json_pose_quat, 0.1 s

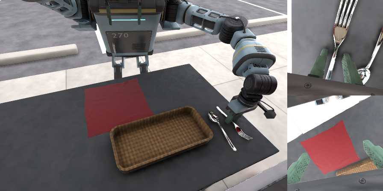R 299 -16 327, 0 0 -100, 0 100 0, 110. L 627 437 19, 1 0 -100, 25 -97 1, 31. Base. Camera 960 -2 552, -69 8 -72, 9 100 2
{"right": {"position": [0.299, -0.016, 0.327], "rotation": [0.000, 0.000, 1.000, 0.000], "gripper": 0.110}, "left": {"position": [0.627, 0.437, 0.019], "rotation": [0.002, 0.992, 0.125, 0.004], "gripper": 0.031}, "base": [0.000, 0.000, 0.000]}

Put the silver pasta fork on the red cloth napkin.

{"left": {"position": [0.627, 0.437, 0.016]}}
